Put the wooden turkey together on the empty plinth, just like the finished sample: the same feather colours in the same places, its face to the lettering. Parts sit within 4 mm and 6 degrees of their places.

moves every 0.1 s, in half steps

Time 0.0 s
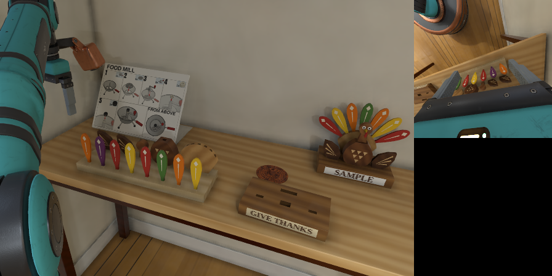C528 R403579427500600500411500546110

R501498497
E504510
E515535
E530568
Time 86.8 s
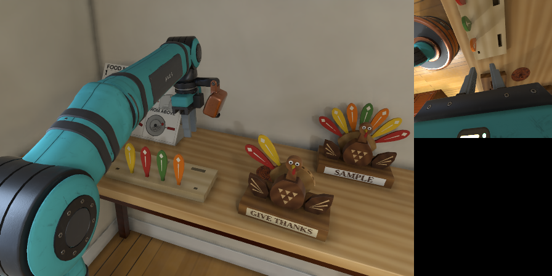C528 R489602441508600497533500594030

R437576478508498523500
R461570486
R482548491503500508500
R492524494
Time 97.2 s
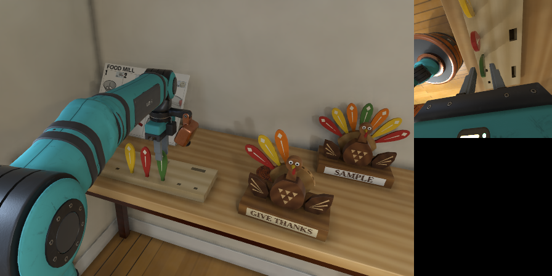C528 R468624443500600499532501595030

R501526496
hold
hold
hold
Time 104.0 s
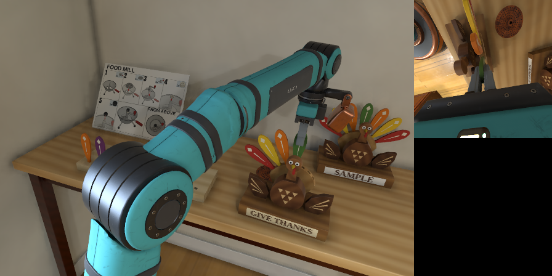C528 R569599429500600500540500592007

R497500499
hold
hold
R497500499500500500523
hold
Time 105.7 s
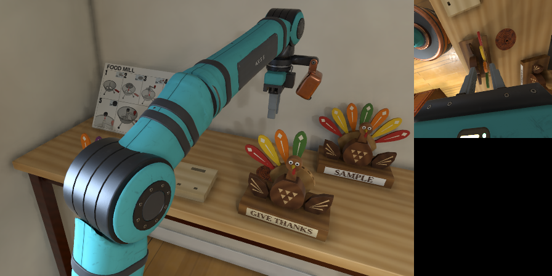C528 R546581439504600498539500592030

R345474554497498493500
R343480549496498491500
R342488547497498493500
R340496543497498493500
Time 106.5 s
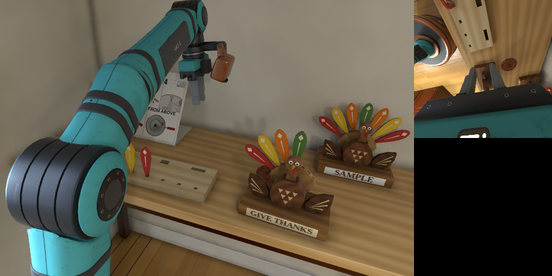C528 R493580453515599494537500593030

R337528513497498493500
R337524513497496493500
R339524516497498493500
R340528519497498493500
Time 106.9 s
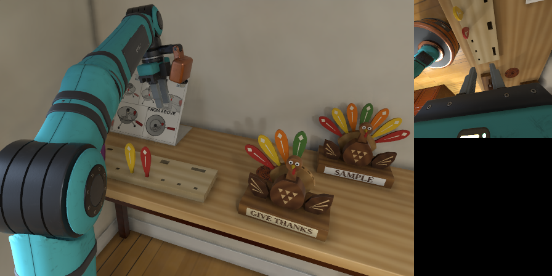C528 R466585455521598493535500594030

R341534522497498493500
R342540523497498493500
R345544524495498493500
R344548523495498493500
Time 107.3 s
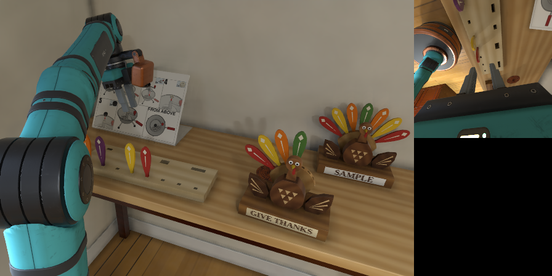C528 R440591460526596491534500594030

R347554524495498493500
R349558523497498492500
R355564523498498494500
R367570520498498494500
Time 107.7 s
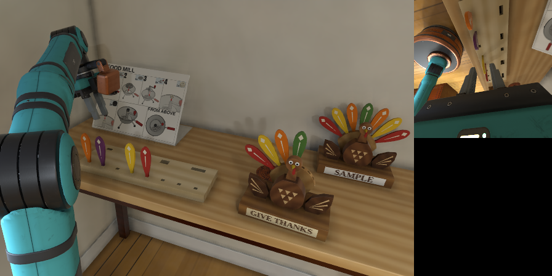C528 R412603464531594490533500594030

R391572515
R425568509497498499500
R457552504
R483528500500500500500
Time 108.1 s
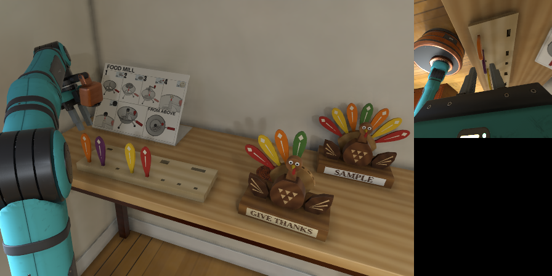C528 R402612466532594489532500595030

R495510498
hold
hold
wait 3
R503496497
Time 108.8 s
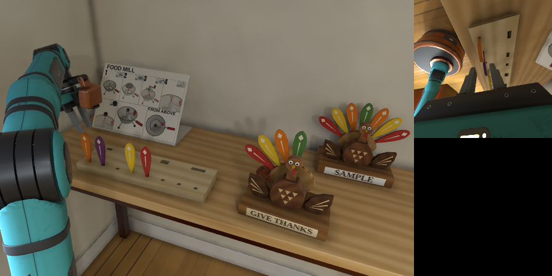C528 R402613466532594489533500595030

R505496496
hold
hold
hold
R501516497
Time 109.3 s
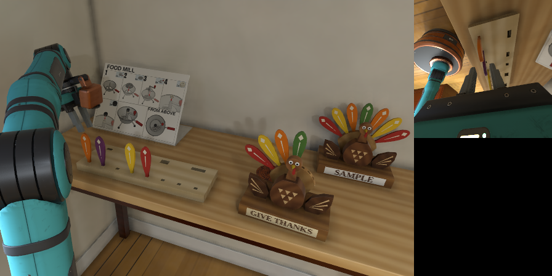C528 R402613466532594489533500595030

R501536497
R501558497
R499566498
R501558496
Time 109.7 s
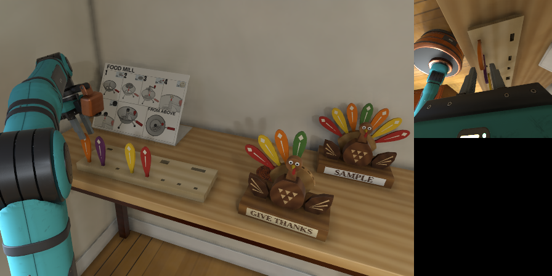C528 R402621466532594489533500595030

R501544496
R501524496
hold
hold
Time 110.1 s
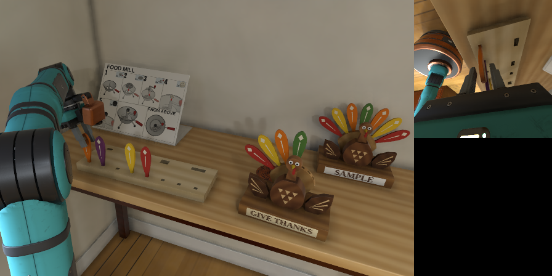C528 R402627465532594489533500595030

hold
R501496497500500500470
hold
hold
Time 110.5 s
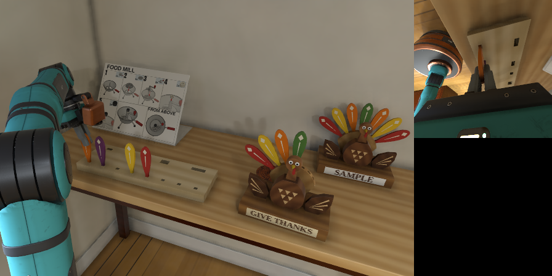C528 R402627465532594489533500595007

hold
R499496498
R499488498
R499478498
R501466497
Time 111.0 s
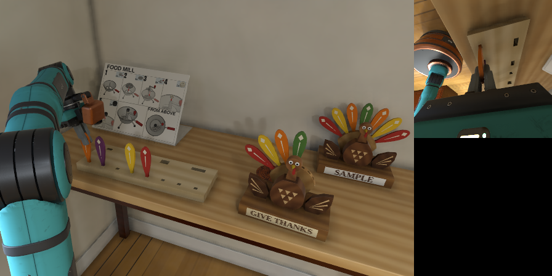C528 R402626466532594489533500595007

R501456497
R501446497
R501444497
R501458497
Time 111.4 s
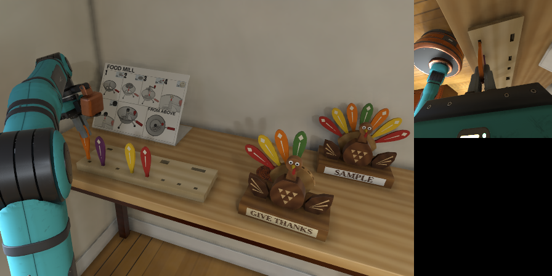C528 R402619466532594489533500595007

R501476497
hold
hold
hold
R501478491
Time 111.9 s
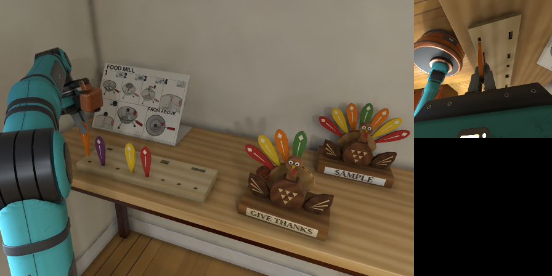C528 R402616466532594489533500595007

R504460480
R515436457501500504500
R530422433
R557416415502502506500
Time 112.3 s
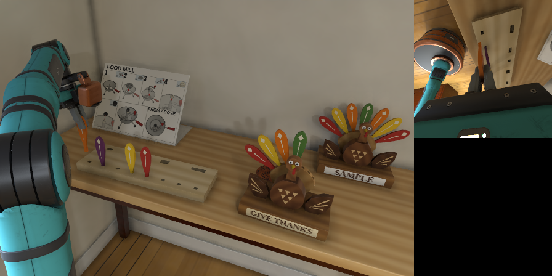C528 R404608460531594489533500595007

R582418408503502508500
R606426415503502508500
R622432425503502508500
R632438436502502506500
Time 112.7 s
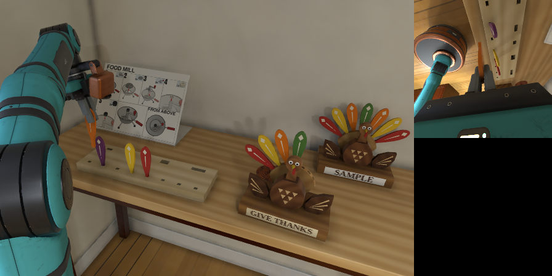C528 R420595446527596490534500594007

R640442446502502506500
R644444452502502506500
R646448458502502506500
R648450461501502504500
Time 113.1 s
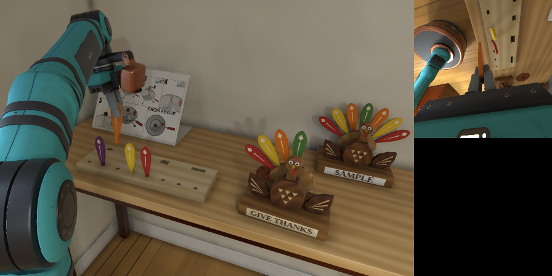C528 R446585438522597491535501594007

R649454464503502503500
R651454465503502503500
R652456466503502503500
R655460469501502504500
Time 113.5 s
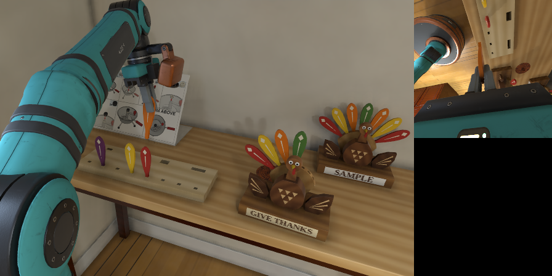C528 R468579433519598492536500593007

R656462471501502504500
R656464470501502504500
R656466470503502503500
R655468469503502503500
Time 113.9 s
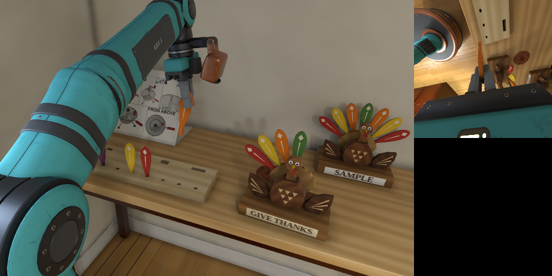C528 R494573428516598493537501593007

R655472469503502503500
R658476470501502504500
R658480469502502506500
R658484469
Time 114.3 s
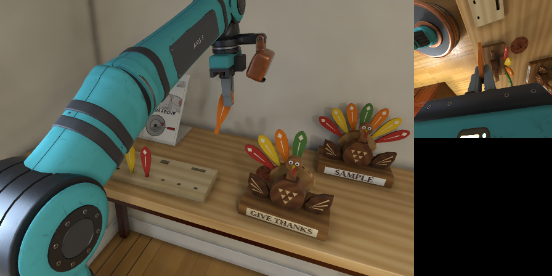C528 R519569423513599495538500593007

R658486468502502504500
R658490468502502504500
R658496470502502506500
R657504472502502506500
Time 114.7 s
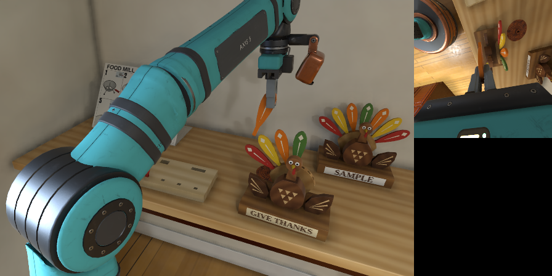C528 R545567418509599496538500592007

R659510475504502505500
R655522482504502505500
R650534491502502506500
R631552505502502506500
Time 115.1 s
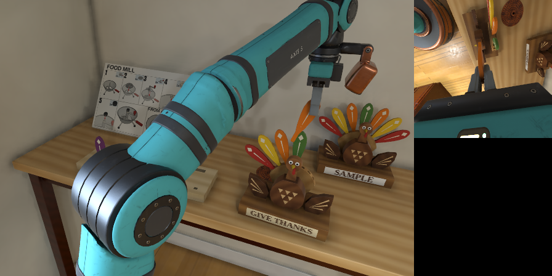C528 R571571415505600498539500592007

R606568520502502506500
R568584531
R535594535503500503500
R507586532503500501500
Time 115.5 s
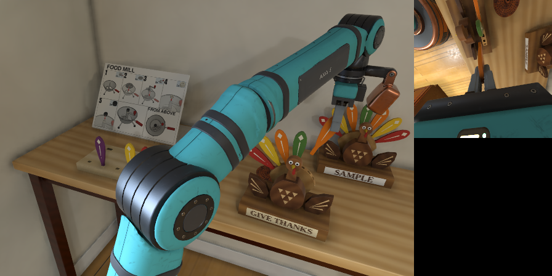C528 R586584419502600499540500592007

R494570522
R490540511
hold
hold
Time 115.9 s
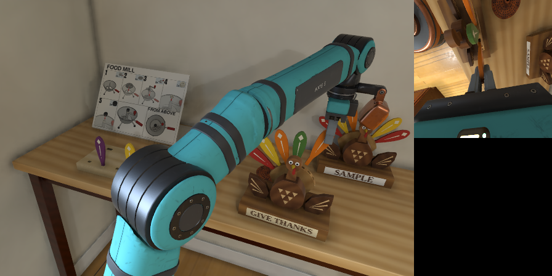C528 R585593422502600500540500592007

hold
R497498499
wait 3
R494498501
hold
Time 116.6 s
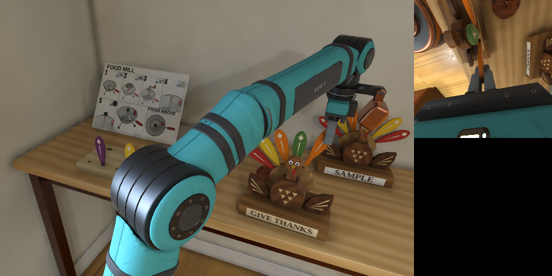C528 R585594422502600500540500592007

hold
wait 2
R496500500
R492504501
R492508501
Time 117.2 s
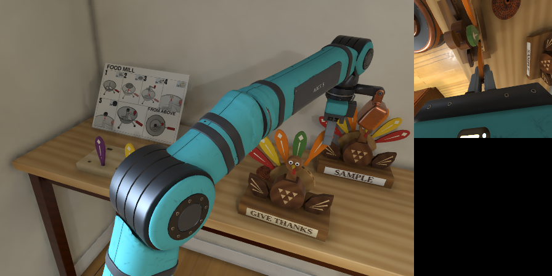C528 R585594422502600500540500592007

R492508501
R492510501
R492512501
R490520502
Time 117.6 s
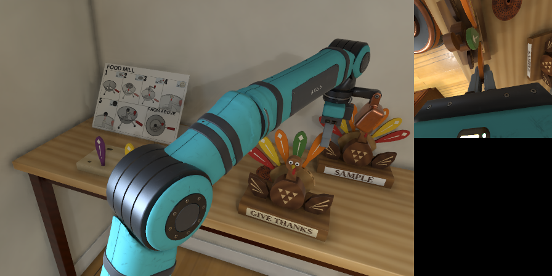C528 R584596423502600500540500592007

R488526503
R486528504
R488526503
R492516501
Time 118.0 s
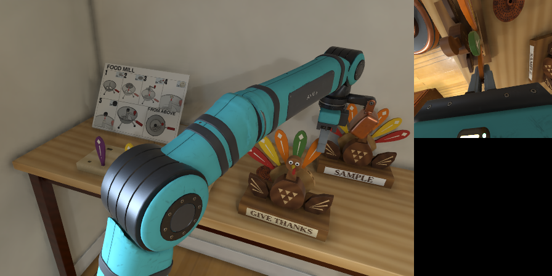C528 R582601423502600500540500592007

hold
R496502500
hold
hold
R496502500500500500523
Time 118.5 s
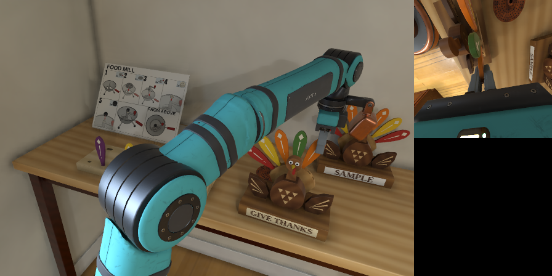C528 R582602423502600500540499591007

hold
hold
hold
R501486497
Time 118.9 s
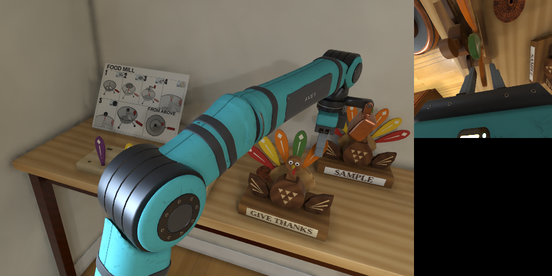C528 R582602424502600500540499591030

R509470496
R513450494
R512436493
R495418498499500498500
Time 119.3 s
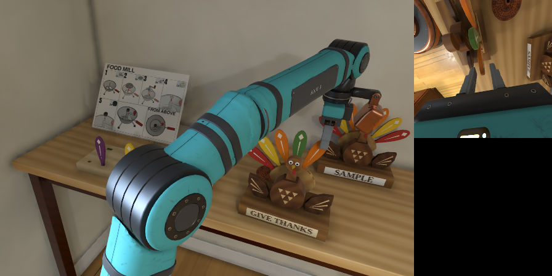C528 R584593423502600500540499591030

R466402508498498496500
R431396522498498495500
R401398533497498493500
R376412536496498491500
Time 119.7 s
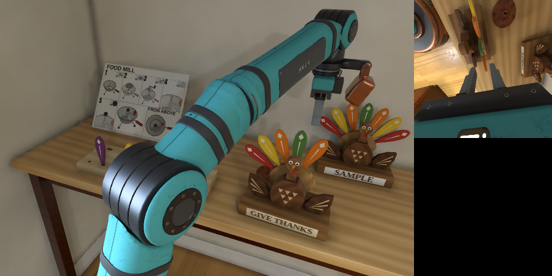C528 R573578427505600498539499592030

R359430537496498491500
R349452534496496491500
R344474532496496491500
R342494527496496491500
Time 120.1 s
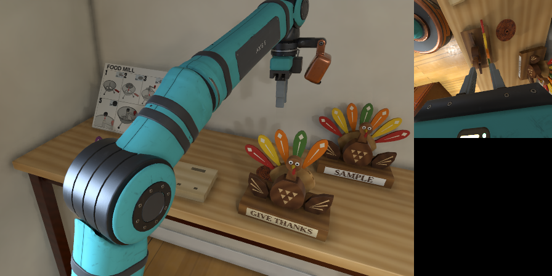C528 R549571433511599496538499593030

R340512522496498491500
R340524520497498493500
R341532518497498493500
R343536517497498493500
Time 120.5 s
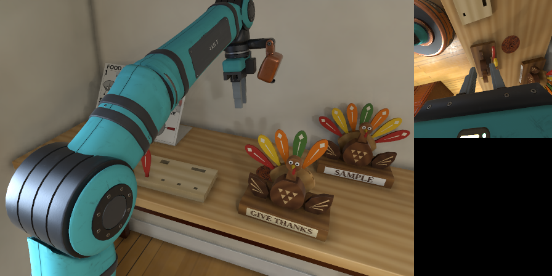C528 R522575436517598494537500593030

R345536521497498493500
R345538522497498493500
R347542525497496493500
R348546529497496493500
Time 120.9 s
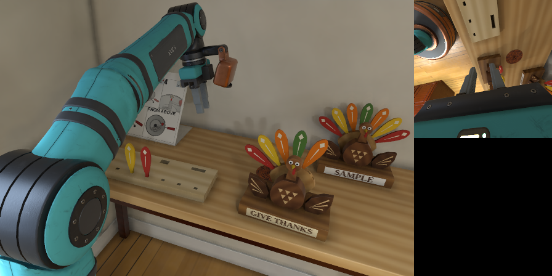C528 R497582440522597492535500594030

R349550530497498493500
R352556532495498493500
R354560531497498492500
R355566530497498492500
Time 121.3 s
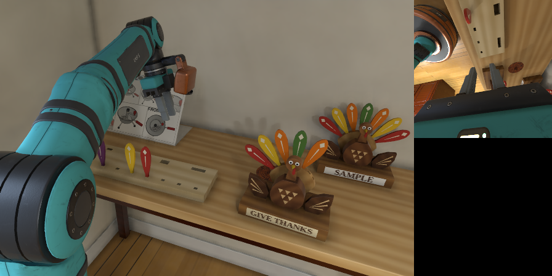C528 R472591446528596490534500594030

R357570529498498494500
R365576527496498495500
R377582525496498495500
R403580519499498496500
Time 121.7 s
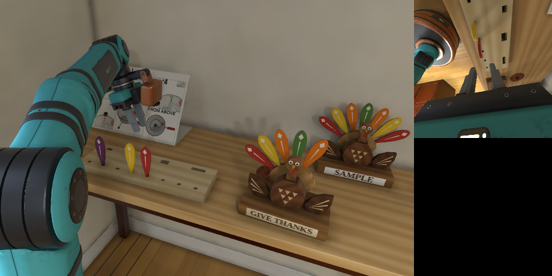C528 R450604450532594489533500594030

R434572510
R463554504
R484530501
hold
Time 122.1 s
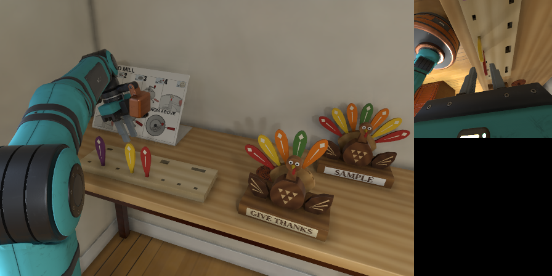C528 R443613452533594489532500595030

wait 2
R501498497500500500500
hold
R501508497
R501526497
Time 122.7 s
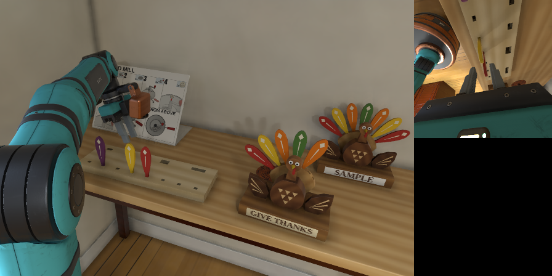C528 R443614452532594489532500595030

R503546497
R503562497
R501562497
R501552497
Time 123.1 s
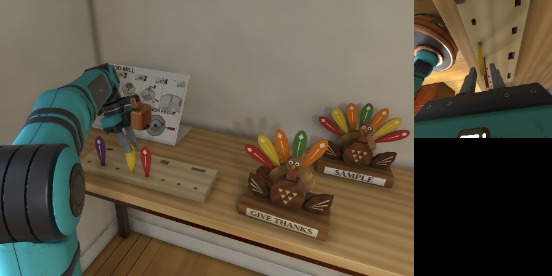C528 R443624452532594489532500595030

R499534498
hold
R501506497
R501500497
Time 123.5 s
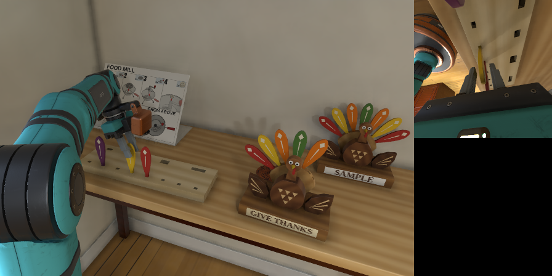C528 R443628452532594489532500595030

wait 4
R502498495
hold
R505496496
R503496497
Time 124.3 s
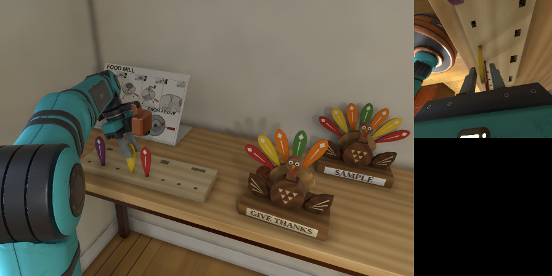C528 R444628452532594489532500595030

hold
hold
R501498497500500500470
hold
hold
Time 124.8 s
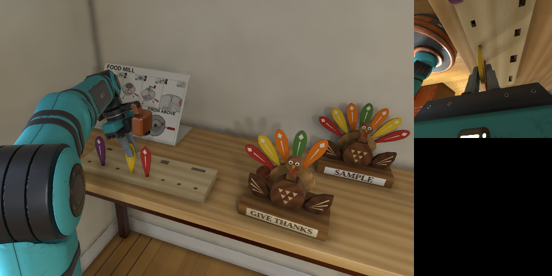C528 R444628452532594489532500595007

hold
R499496498
R499488498
R501480497
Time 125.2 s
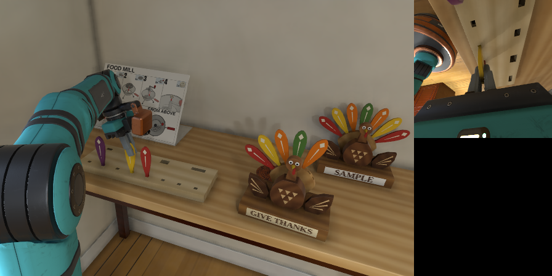C528 R444627452532594489532500595007

R501466497
R501456497
R501446497
R501444496
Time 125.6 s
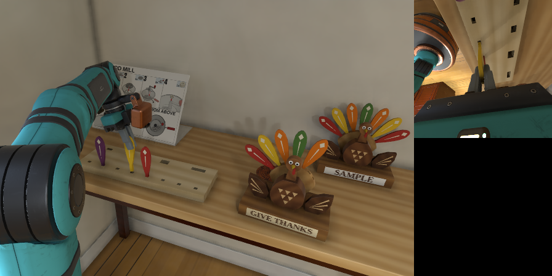C528 R444620452532594489532500595007

R501456497
hold
hold
hold
